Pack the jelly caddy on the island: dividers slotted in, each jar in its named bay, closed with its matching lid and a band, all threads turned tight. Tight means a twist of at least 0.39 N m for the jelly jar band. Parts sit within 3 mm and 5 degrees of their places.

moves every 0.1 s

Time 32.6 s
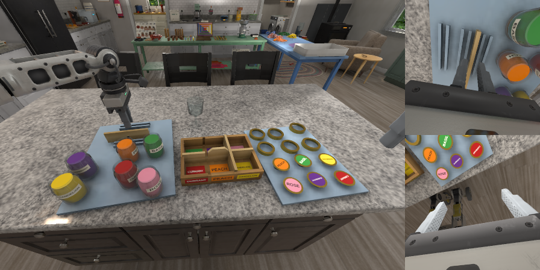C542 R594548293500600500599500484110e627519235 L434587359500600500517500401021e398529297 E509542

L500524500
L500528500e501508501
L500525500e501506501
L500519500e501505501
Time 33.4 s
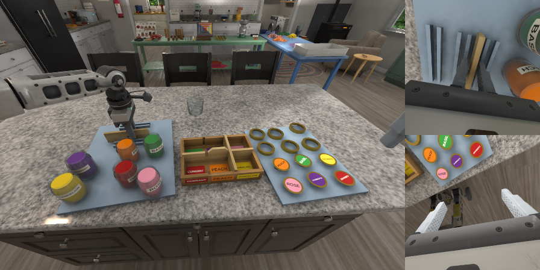C542 R594548293500600500599500484110e627519235 L435599359500600500517500401021e398533298 E509542

hold
hold
hold
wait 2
L500491500
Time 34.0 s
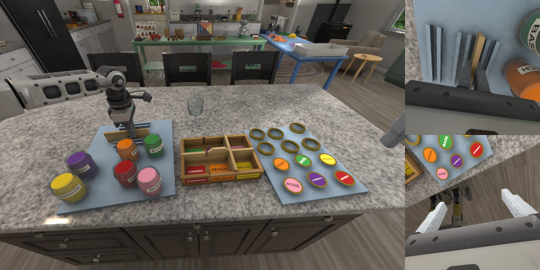C542 R594548293500600500599500484110e627519235 L435599359500600500516500401007e398533298 E509542

L502481499500498500500
R500500500 L510471497500493500500
L518467495500487500500
L523470493500483500500
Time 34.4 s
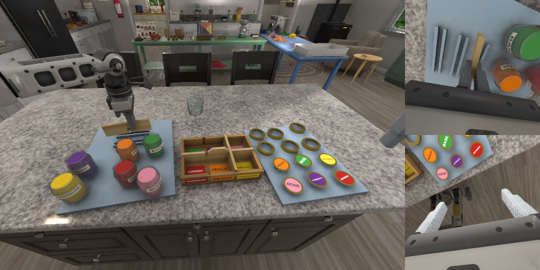C542 R593548293500600500599500484110e627519235 L440587358500600500530500405007e399529298 E509542

L525476492500481500500
L526480492500481500500
L528483492500481500500
L529487491500481499500
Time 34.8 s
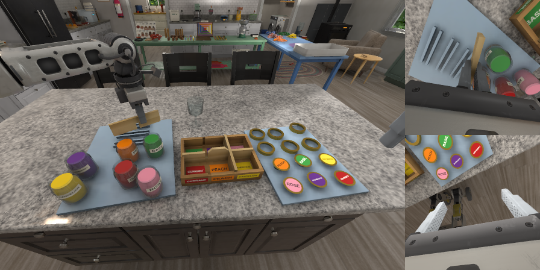C542 R593548293500600500599500484110e627519235 L451579354500600501556501417007e402525300 E509542

L530490491500480499500
L531494490499480500500
L532498490499481500500e516493509
L533500490500481500500
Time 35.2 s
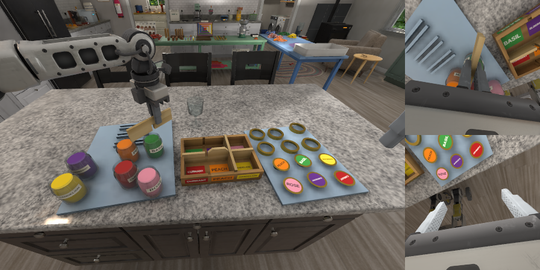C542 R593548293500600500599500484110e627519235 L465577350500600500577500437007e408523304 E509542

L533501490500480500500
L533502490500480500500
L533503490500481499500
L533504490500481499500
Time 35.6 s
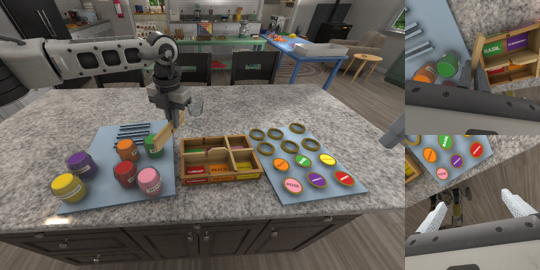C542 R593548293500600500599500484110e627519235 L479578345500600500592500462007e416522308 E509542

L532505490500481500500
L532505490500480500500
L532506490500480500500
L532507490500481500500
